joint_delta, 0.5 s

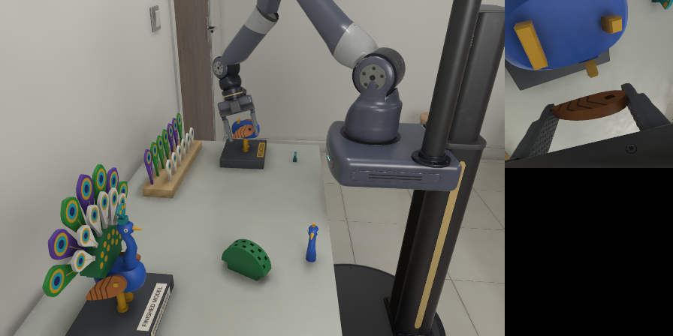R joints 26 56 84 9 62 54, 432 -145 881, -27 28 -92, -96 -12 25, 76. Torso joints 576. Base. Camera 296 1065 1392, 8 -88 -46, -100 -9 0

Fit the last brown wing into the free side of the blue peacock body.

R511524466495510494491 B500500500
